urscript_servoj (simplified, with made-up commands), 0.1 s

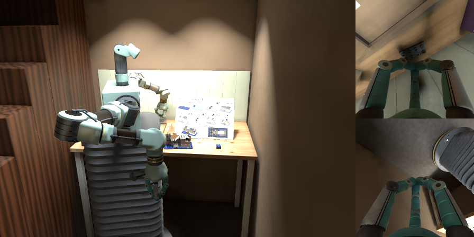R joints 67 123 -82 134 -115 87 84, 149 -517 170, 1 -1 -100, 14 99 -1, 0, tips 0 -6 146, 7 6 146, -6 6 147. L joints 92 89 -123 73 -121 72 137, 277 755 41, -8 29 -95, -96 23 15, 0, tips 0 8 133, 6 -3 134, -7 -4 134. Torso joints 409. Base. Camera 107 -1402 810, 13 93 -34, 99 -14 -1
right: servoj([1.1738, 2.1547, -1.4334, 2.3363, -1.9992, 1.5134, 1.4629])
right: rq_move(255)
right: set_thumb([0.000, -0.006, 0.146])
right: set_index([0.007, 0.006, 0.146])
right: set_middle([-0.006, 0.006, 0.147])
left: servoj([1.6102, 1.5525, -2.1474, 1.2815, -2.1048, 1.2637, 2.3961])
left: rq_move(255)
left: set_thumb([0.000, 0.008, 0.133])
left: set_index([0.006, -0.003, 0.134])
left: set_middle([-0.007, -0.004, 0.134])
set_torso([0.409])
set_base([0.000, 0.000, 0.0000])

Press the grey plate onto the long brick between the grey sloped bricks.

right: set_thumb([0.000, -0.002, 0.145])
right: set_index([0.002, 0.004, 0.144])
right: set_middle([-0.002, 0.002, 0.145])
left: servoj([1.5576, 1.5159, -2.1742, 1.2436, -2.0383, 1.1824, 2.4368])
left: set_thumb([0.000, 0.006, 0.131])
left: set_index([0.001, -0.001, 0.130])
left: set_middle([-0.002, -0.001, 0.131])
set_base([0.000, 0.000, 0.0003])
